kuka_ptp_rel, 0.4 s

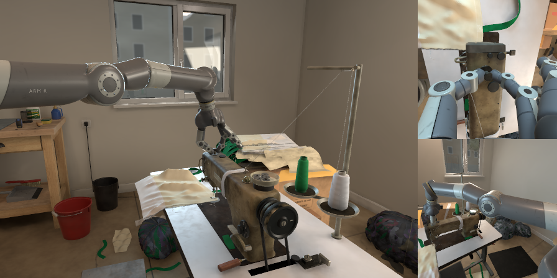R joints -30 83 -1 13 -22 82 7, 803 427 1007, 22 13 -97, 97 -4 22, 6, tips 0 -16 174, 30 95 176, 0 14 178, -30 100 175. Torso joints 879. Camera 421 -544 1302, 34 91 -24, 94 -34 1

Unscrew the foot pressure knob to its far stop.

PTP_REL {A1 0.12, A2 -0.26, A3 2.10, A4 0.69, A5 -2.37, A6 -0.44, A7 -37.03}
GRIP(0.0)
SET_index({index_x 0.0, index_y -1.3, index_z 0.6})
SET_middle({middle_x 0.0, middle_y -0.9, middle_z -1.0})
SET_torso({t1 1.4})
